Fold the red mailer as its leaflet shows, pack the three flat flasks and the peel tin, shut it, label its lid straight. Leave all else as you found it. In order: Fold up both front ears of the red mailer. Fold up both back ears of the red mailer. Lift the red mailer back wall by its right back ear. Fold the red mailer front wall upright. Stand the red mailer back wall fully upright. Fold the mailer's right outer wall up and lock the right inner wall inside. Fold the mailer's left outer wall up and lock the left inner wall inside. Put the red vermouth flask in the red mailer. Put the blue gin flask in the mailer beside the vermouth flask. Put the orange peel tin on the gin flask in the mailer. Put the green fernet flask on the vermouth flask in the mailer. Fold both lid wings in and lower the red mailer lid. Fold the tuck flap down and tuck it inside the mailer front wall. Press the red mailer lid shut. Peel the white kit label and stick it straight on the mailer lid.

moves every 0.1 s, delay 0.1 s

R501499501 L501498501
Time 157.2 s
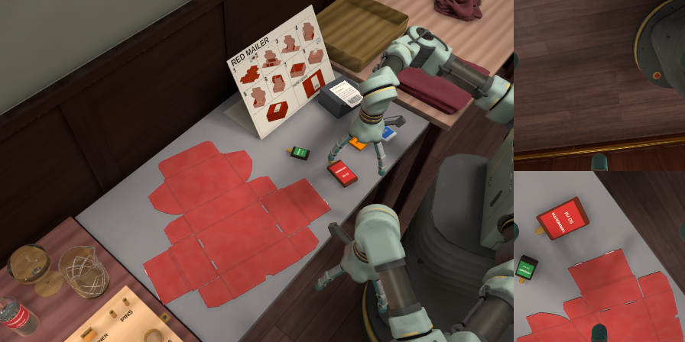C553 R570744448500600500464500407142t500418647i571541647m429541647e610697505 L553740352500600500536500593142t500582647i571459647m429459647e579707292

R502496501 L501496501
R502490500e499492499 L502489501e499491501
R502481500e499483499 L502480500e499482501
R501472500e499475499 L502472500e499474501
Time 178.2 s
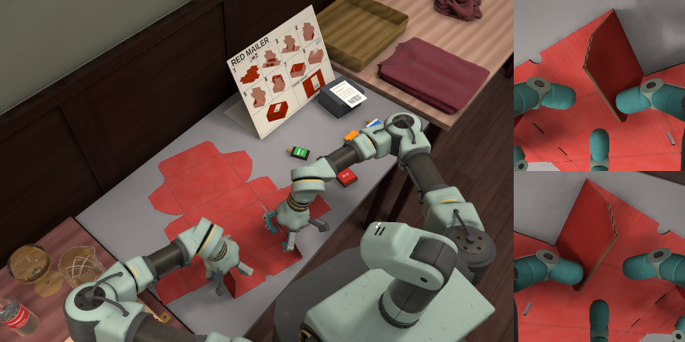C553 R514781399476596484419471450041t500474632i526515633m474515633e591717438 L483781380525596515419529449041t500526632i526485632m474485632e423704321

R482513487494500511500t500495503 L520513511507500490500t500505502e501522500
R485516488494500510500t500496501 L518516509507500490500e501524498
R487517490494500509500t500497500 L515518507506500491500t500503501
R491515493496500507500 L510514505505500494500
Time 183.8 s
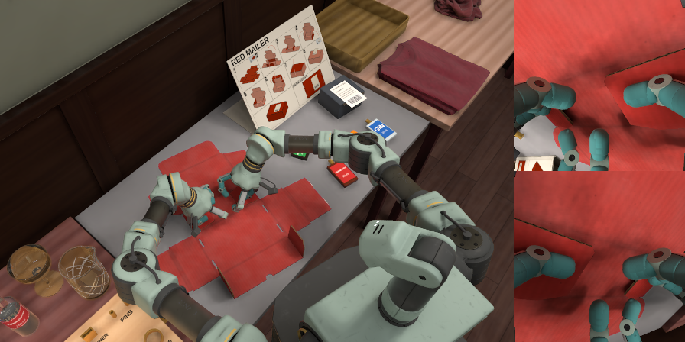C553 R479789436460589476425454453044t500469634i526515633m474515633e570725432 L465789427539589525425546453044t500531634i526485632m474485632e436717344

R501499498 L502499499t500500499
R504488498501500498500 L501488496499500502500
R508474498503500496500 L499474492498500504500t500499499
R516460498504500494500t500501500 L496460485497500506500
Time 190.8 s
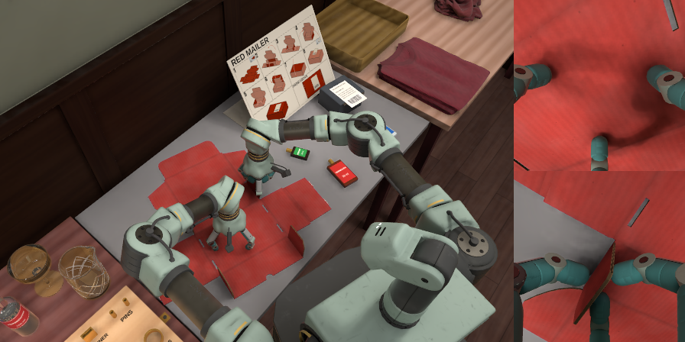C553 R499782448500600500415500448020t500482632i516509632m484509632e566707433 L479791406501600501415501447092t500554647i547473647m454474647e442704353

Rt500503500i496498500m504498500 Li496498501
Rt500504500i496498500m504498500
Rt500504500i496498500m504498500 Lm495496500
Rt500504500i496497500m504498500 Lm494496500
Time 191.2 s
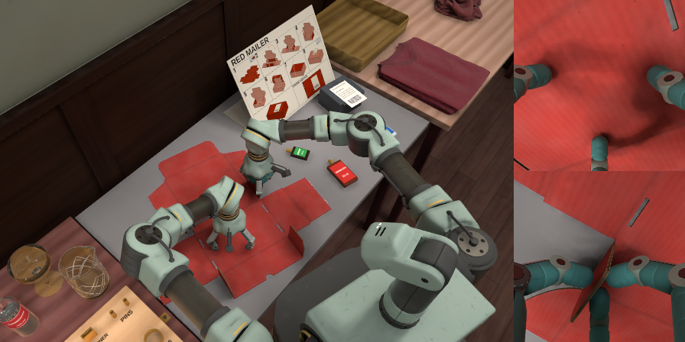C553 R499782448500600500415500448009t500487633i511507632m489506633e566707433 L479791406501600501415501447092t500554647i547473647m454474647e442704353

Rt500504500i496497500m504497500
Rt500499500i496497500m504497500 Li496498501
Ri495497499m505497499 Lm494495500
Ri495496499m505496499
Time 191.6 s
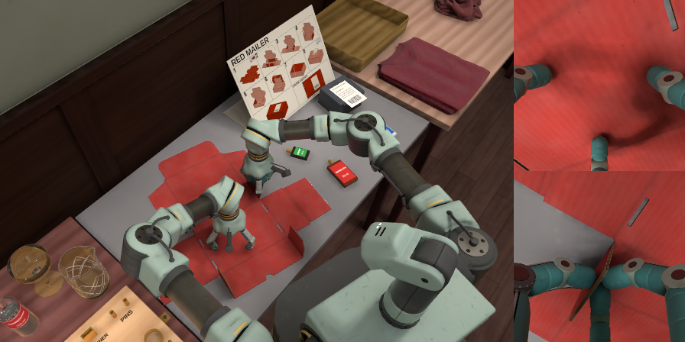C553 R499782448500600500415500448005t500487634i507505633m493505634e566707433 L479791406501600501415501447092t500554647i547473647m454473647e442704353

Rt500507496i495496495m505496495
Rt500512493i489494490m511493490
Rt500515490i485491485m515491485
R502499499
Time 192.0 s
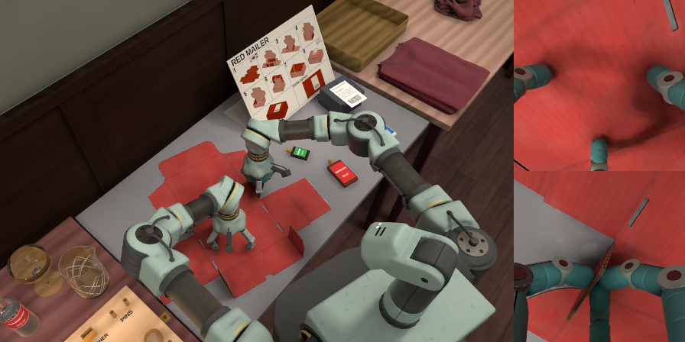C553 R499782448500600500415500448003t500488633i507505633m493505633e566707433 L479791406501600500415501447094t500554647i547473646m451471646e442704353

R503500496501500501500t500514490 Lm497498500
R505500491502500502500t500513491 Li495498501m498499500
R508500486503500502500
R510501481504500502500 Lm499499501
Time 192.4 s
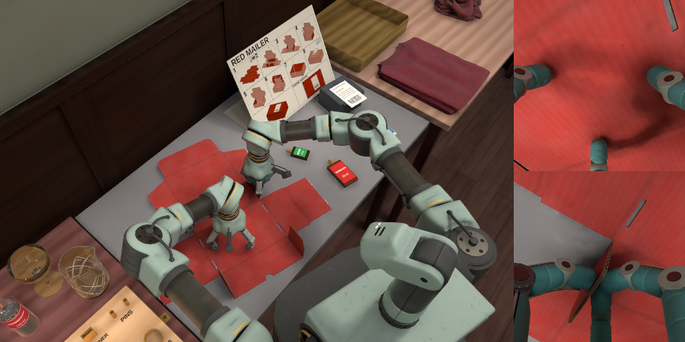C553 R499782446498600502415499447001t500489632i505505632m494505632e569707434 L479791406501600500415501447094t500554647i547473646m451471646e442704353

R511504478504500502500e513498505 Lm499500501
R511508477504500502500 Lm500500501e503506503
R511511478504500502500
R510513480504500502500
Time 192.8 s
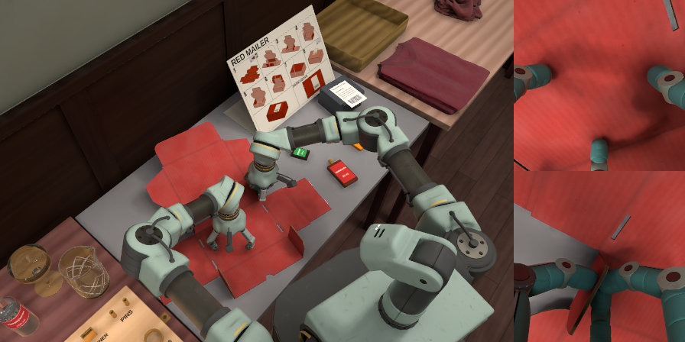C553 R502782439494599508415499447001t500490632i505505631m494505632e574705436 L479791406501600500415501447094t500554647i547473646m451471647e442703353

R510517481504500502500 Li495500501
R510520482504500502500 Lt500495500i492503500m506504500
R509522486504501502500t500512493 Lt500491500i488507500m512507500
R507521489503501502500 Lt500489499i485508499m514508499
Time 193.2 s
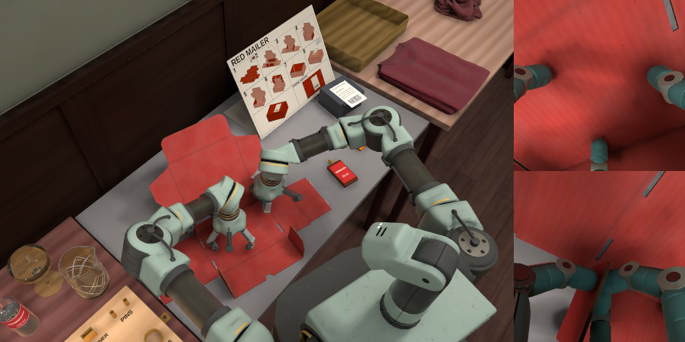C553 R505787432490598515415499447000t500490632i505505631m494505632e577708436 L479791406501600501415501447093t500554647i547474646m452472646e442703354

R505518493502500501500 Li487507499
R503512496502500501500 Lt500495500i491504500m508504500
R502508498t500512492 Lt500499501i496501501m502501501
Lt500501501i500499501m499500501
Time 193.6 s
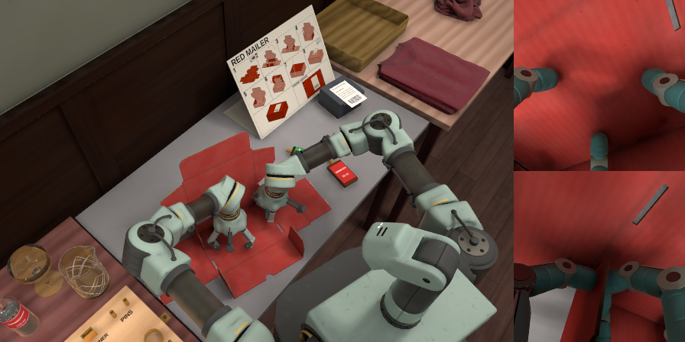C553 R506791430488598518415499447000t500490632i505505631m494505632e577711436 L479791406500600501415501447080t500549646i542477645m459476646e443703354

Li501499501m498499501
Lt500502500i502498501m497499501
Lt500503500m496498501
R500499500500500500500
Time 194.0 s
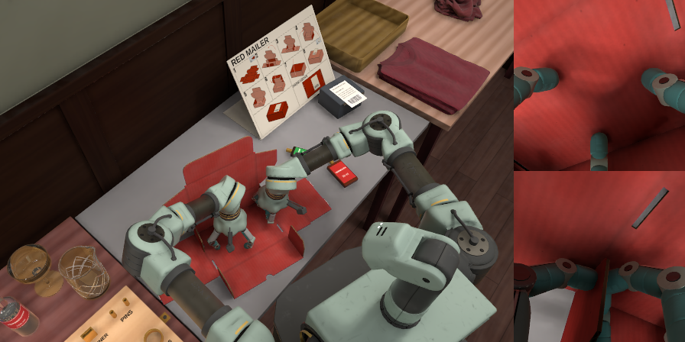C553 R506791430488598518415499447000t500490632i505505631m494505632e577711436 L479791406500600501415501447080t500549646i542477645m460476646e443703354

hold
hold
hold
R500499500500500500500
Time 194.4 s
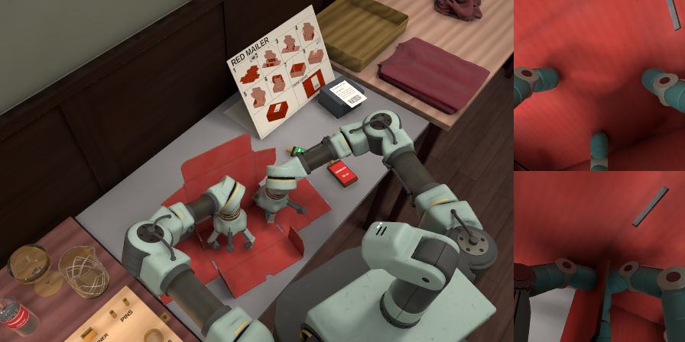C553 R506791430488598518415499447000t500490632i505505631m494505632e578710437 L479791406500600501415501447080t500549646i542477645m460476646e442703354

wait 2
Ri488491488m514490487
Rm513490487
Rt500506496i495495494m506495494 Li503497501
Rt500499500i502500500m498500500 Lt500503501
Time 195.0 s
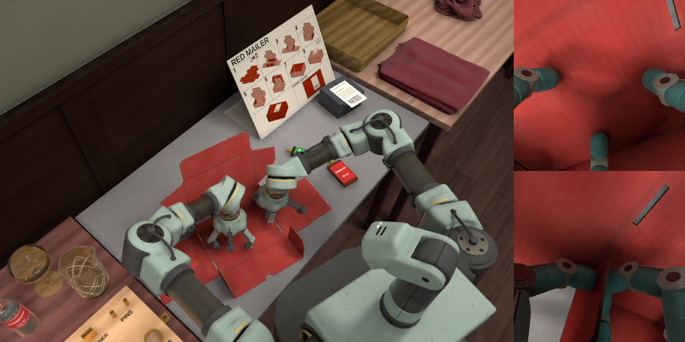C553 R506790430487597518415499447000t500490632i505505631m494505632e578710437 L479791406500600501415501447080t500549646i542477645m460476646e442703354

Rt500498500i504501500m496501500 Lm495498501
Rt500497500i505501500m495501500
Rt500496500i505502500m495502500
Rt500492500i509504500m492504500
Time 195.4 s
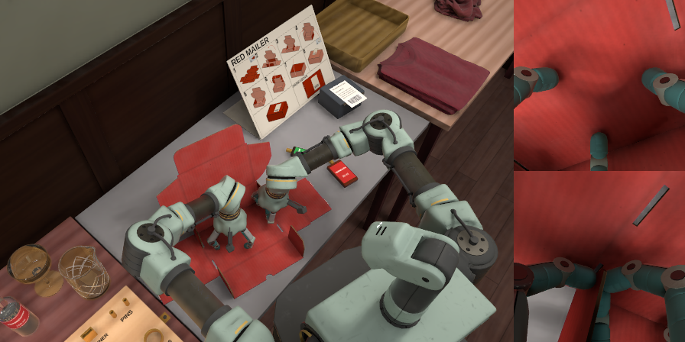C553 R506791430488598518415499447007t500487632i508506631m490506632e578710437 L479791406500600501415500447080t500549646i542477645m460476646e443703354

Ri510505501m491505501 Lt500504500
hold
Rt500498500m496502501
Lm495497501
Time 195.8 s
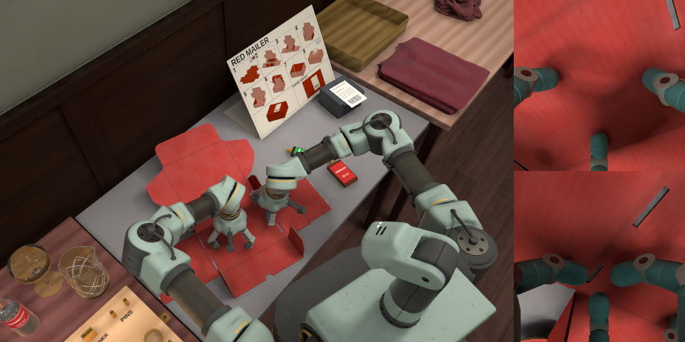C553 R506791430488598518415499447025t500480632i518510632m481510632e578710437 L479791406500600501415501447081t500550646i542477645m460476646e442703354

R502499496499500499500m501500500
R507499491497500498500m501500500
R513497483496500497500i499500500
R518492475495500496500
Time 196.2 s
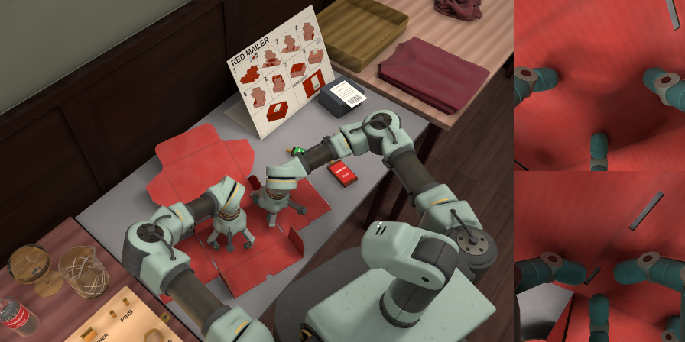C553 R509791427490598516415499447027t500479632i519511632m481511632e579710437 L479791406500600501415501447081t500550646i542477645m460476646e442703354

R521488470494500496500
R523486468493500495500
R523486468493500495500
R523486467493500495500
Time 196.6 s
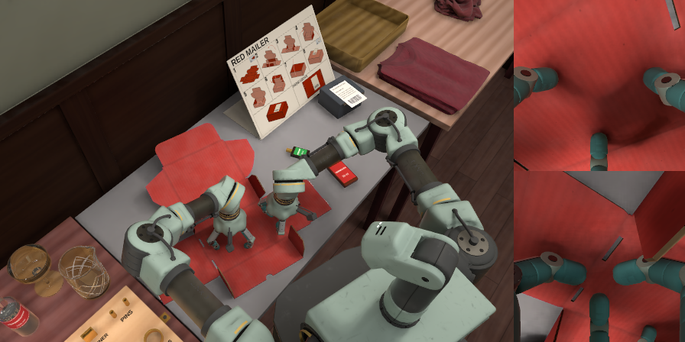C553 R517786415495600508415500447026t500479632i518511632m482511632e581708438 L479791406500600501415501447081t500551646i542477645m460476646e442703354

R521488471493500496500
R517490476494500496500e503494501
R511494484
R505497492
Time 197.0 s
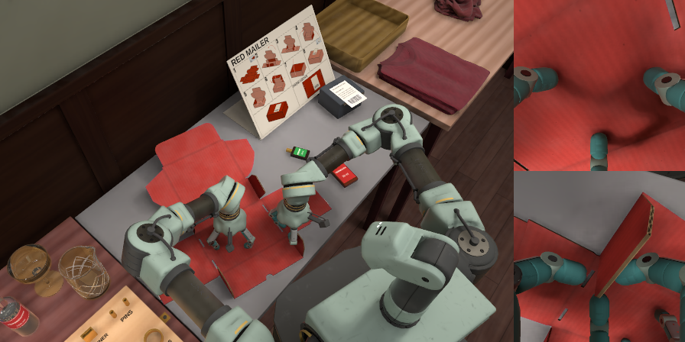C553 R523782406499600501415500447026t500479632i518511632m482511632e583706438 L479791407500600501415501447082t500551646i542477645m459476646e442703354

hold
hold
Rt500503500i497498500m503498500
Rt500504500m504498500
Ri496497500m504498500
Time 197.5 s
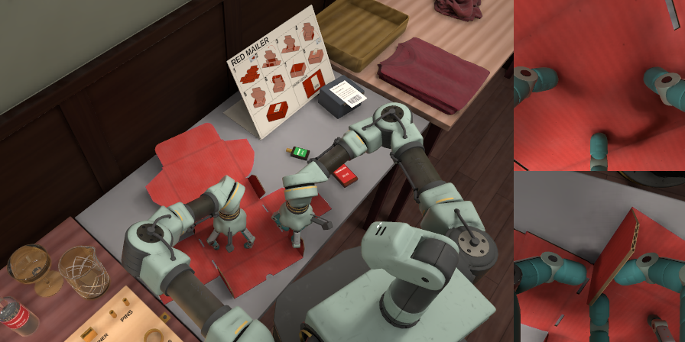C553 R524782405500600500415500447023t500481632i517510632m483510633e583706438 L479791407500600501415501447082t500551646i542476645m459476646e442703354

Rt500504500i496497500m504498500
Rm504497500
Rt500503500i496498500m504497500
Rt500503500i496498500m504497500
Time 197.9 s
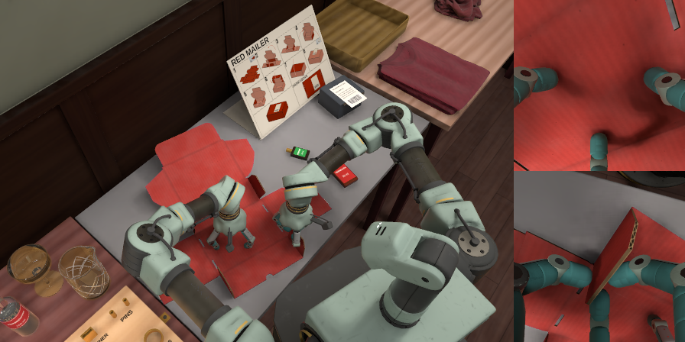C553 R524782405500600500415500447013t500485632i513507632m487507633e583706438 L479791407500600501415501447082t500551646i542476645m459476646e442703354

Rt500504500i496498500m504498500
Rt500504500i496498500m505498500
Rt500499500i496498500m501500500
Ri496497500
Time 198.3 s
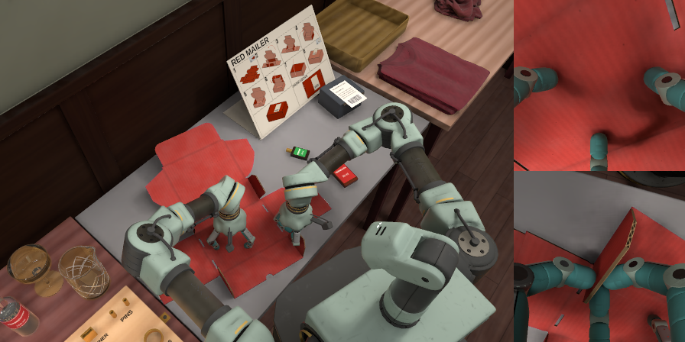C553 R524782405500600500415500447005t500488633i509506633m492506633e583706438 L479791407500600501415501447082t500551646i542476645m459476646e442703354

Ri496497500m499500499
Rt500503499i498498498m503498498
Rt500508496i493495493m509494493
Rt500512492i488492487m515491488
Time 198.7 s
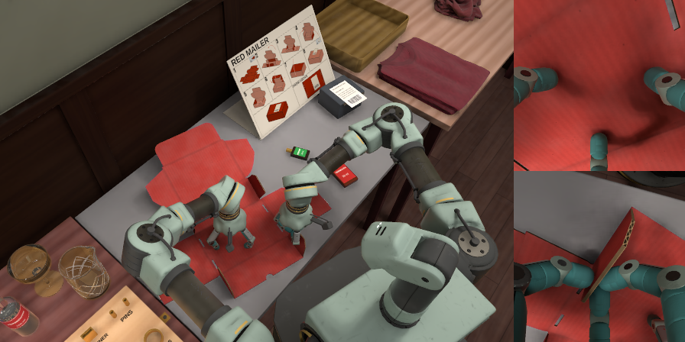C553 R524782405500600500415500447003t500488632i506504633m493504632e583706438 L479791407500600501415501447082t500551646i542476645m459476646e442703354

Rt500512492i486491486m515491487
Ri486491487m514491488
R498498502498501499500
R496499505497501498500
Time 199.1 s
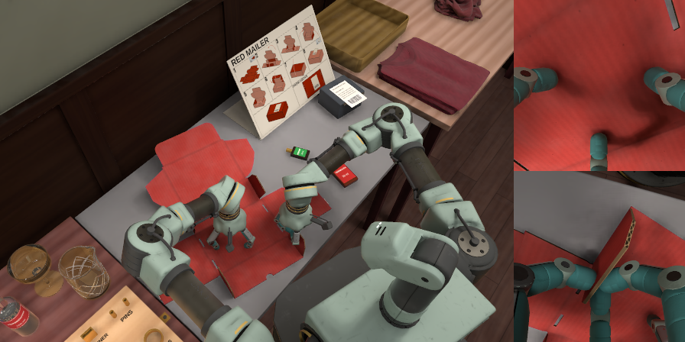C553 R524782405499600500415500447001t500489632i505505632m494505631e583706438 L479791407500600501415501447082t500551646i542476645m459476646e442703354

R492499510496500497500
R489500514495500496500
R486502517494500496500
R486505519494500496500
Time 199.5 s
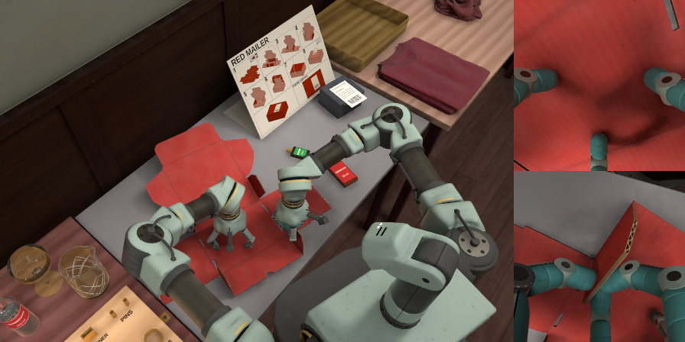C553 R521782408503600494415500448000t500489631i506504632m495504631e581706438 L479791407500600501415501447083t500551646i541475645m458476646e442703354

R486508519494500496500
R487511518494500495500
R488515516493500495500
R489518515493500496500
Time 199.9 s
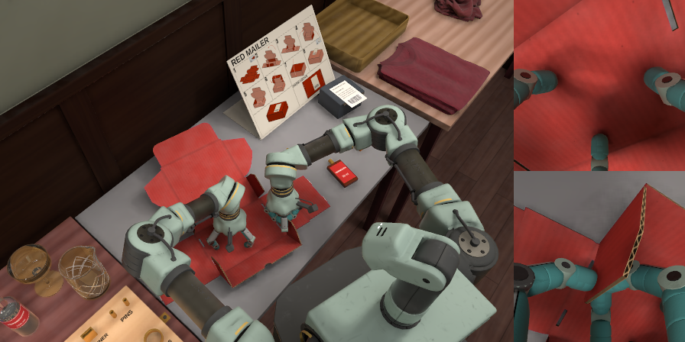C553 R516783415509599485415500448000t500489631i506505632m495505631e577707437 L479791407500600501415501447083t500551646i541475645m457476646e442703354

R491520513493500496500
R493521510494500496500
R495519507495500496500
R498516504496500497500
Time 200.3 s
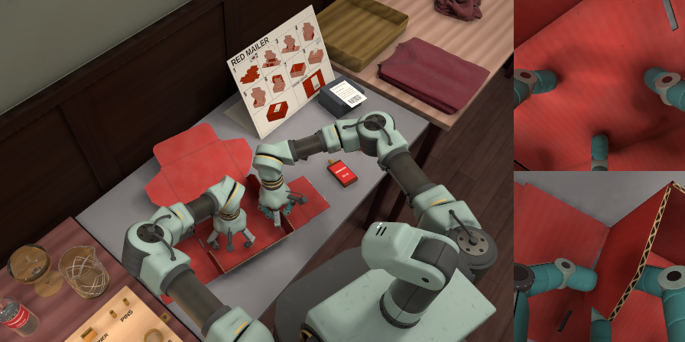C553 R513789420514596477415499448001t500490631i506505632m495505631e571712435 L479791407500600501415501447083t500551646i541475645m458476646e442703354

R499510501
hold
hold
hold
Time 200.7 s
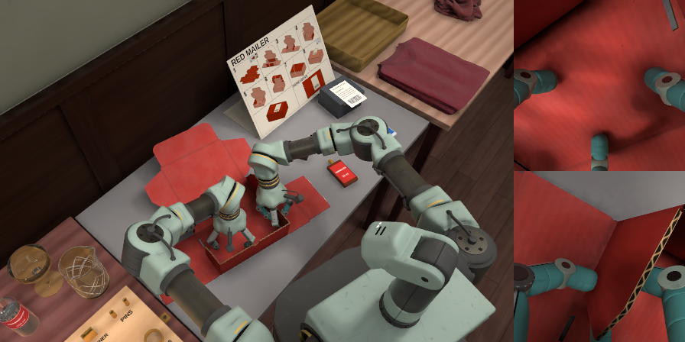C553 R512792421516595474415500448000t500490631i506505632m495505631e570713434 L479791407500600501415501447083t500551646i541475645m458476646e442703354

L500500497t500487500i490507500m510505500
L500487497499500500500t500478497i479514496m521512496
L499468498500499500500t500470493i468520490m533519490
L499450499502497498500t500505501i506497502m496498501
L497445496506493492500
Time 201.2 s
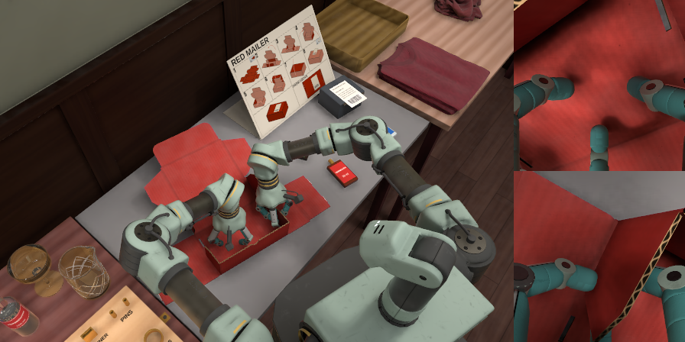C553 R512792421516595474415500448000t500490631i506505632m495505631e570713434 L479782406501600501416502446032t500528643i519489641m480489642e441697352

L495456494507491489500
L495476495i509495501
L498492498502497496500
L501499500
